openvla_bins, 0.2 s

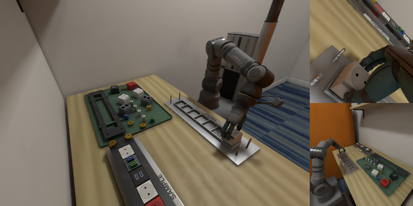R 287 113 528, 12 85 52, -87 34 -36, 46, tips 12 9 105, 17 68 105, 3 69 105. Base. Camera 453, -3 -83 -55

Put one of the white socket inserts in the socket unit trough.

126 128 129 128 128 128 100 128 128 128 128 128 128 128 128 128 128 128 128
